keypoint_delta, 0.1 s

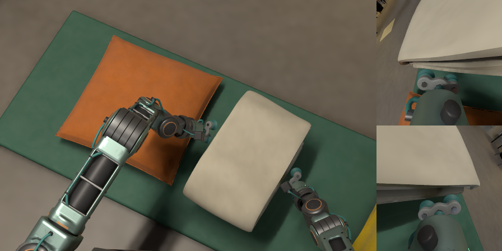R 300 1718 568, -24 60 76, 42 -64 64, 40. L 74 1720 712, 78 61 11, -42 64 -65, 40. Camera 1930, 0 92 39, 100 0 0

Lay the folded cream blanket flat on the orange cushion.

R481478509498501500498500500 L503479497501500497501500497
